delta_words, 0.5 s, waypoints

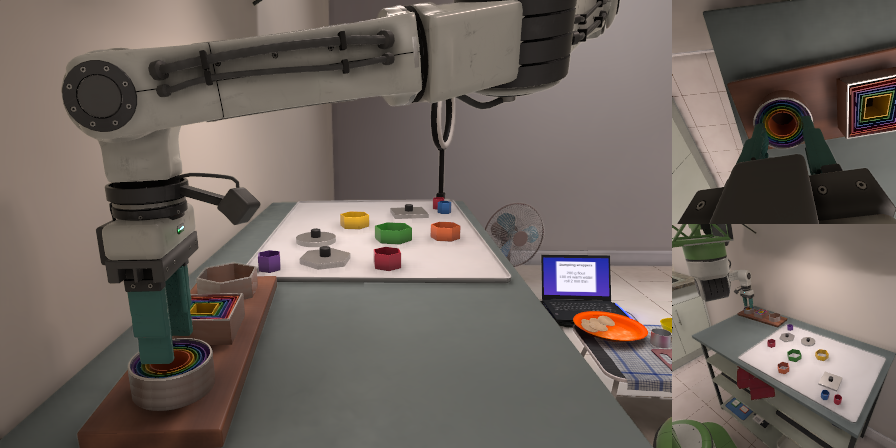R -170 213 419, 0 100 0, 2 0 100, 44. Base. Camera 289, -1 25 97, 100 3 0

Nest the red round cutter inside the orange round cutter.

R right 42 up 27 away 80 B500500500
